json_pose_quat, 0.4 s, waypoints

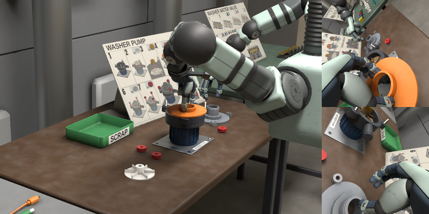R 456 -227 93, -1 0 -100, 53 85 -1, 34, tips 13 16 104, 20 64 105, 5 63 105, -8 34 55. L 361 126 169, 0 -1 -100, -28 96 -1, 45, tips 12 -10 104, 20 -67 105, 5 -68 105, -8 -36 46. Base. Camera -331 1405 643, 49 -81 -32, -85 -53 3
{"right": {"position": [0.456, -0.227, 0.093], "rotation": [0.007, -0.275, -0.961, 0.002], "gripper": 0.034, "thumb": [0.013, 0.016, 0.104], "index": [0.020, 0.064, 0.105], "middle": [0.005, 0.063, 0.105], "ring": [-0.008, 0.034, 0.055]}, "left": {"position": [0.361, 0.126, 0.169], "rotation": [0.001, 0.140, -0.990, 0.003], "gripper": 0.045, "thumb": [0.012, -0.010, 0.104], "index": [0.020, -0.067, 0.105], "middle": [0.005, -0.068, 0.105], "ring": [-0.008, -0.036, 0.046]}, "base": [0.000, 0.000, 0.000]}

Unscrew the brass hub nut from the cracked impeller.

{"right": {"position": [0.446, -0.146, 0.145], "rotation": [0.005, -0.506, -0.863, 0.003], "gripper": 0.035, "thumb": [0.013, 0.015, 0.104], "index": [0.020, 0.063, 0.105], "middle": [0.005, 0.063, 0.106]}, "left": {"position": [0.333, 0.175, 0.096], "rotation": [0.004, 0.024, -1.000, 0.000], "gripper": 0.031, "thumb": [0.013, -0.025, 0.102], "index": [0.020, -0.060, 0.104], "middle": [0.005, -0.059, 0.103]}}
